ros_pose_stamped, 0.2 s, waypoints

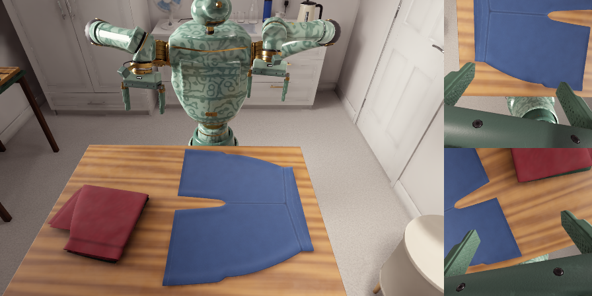R 562 -200 354, 25 -4 -97, -17 -99 0, 110. L 482 214 361, 28 -6 -96, -17 -98 1, 110. Base. Camera 1376 70 866, -77 -1 -64, -1 100 0
right_pose: {position: {x: 0.5616, y: -0.1999, z: 0.3542}, orientation: {x: 0.988, y: -0.083, z: 0.129, w: 0.011}}
right_gripper: {position: 0.1100}
left_pose: {position: {x: 0.4821, y: 0.2136, z: 0.3609}, orientation: {x: 0.986, y: -0.086, z: 0.144, w: 0.018}}
left_gripper: {position: 0.1100}
base: {forward: 0.0000, left: 0.0000, turn_left: 0.000}

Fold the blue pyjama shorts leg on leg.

right_pose: {position: {x: 0.5612, y: -0.2001, z: 0.3545}, orientation: {x: 0.988, y: -0.083, z: 0.130, w: 0.010}}
left_pose: {position: {x: 0.4818, y: 0.2133, z: 0.3612}, orientation: {x: 0.986, y: -0.086, z: 0.144, w: 0.017}}
base: {forward: 0.0170, left: 0.0082, turn_left: 0.018}
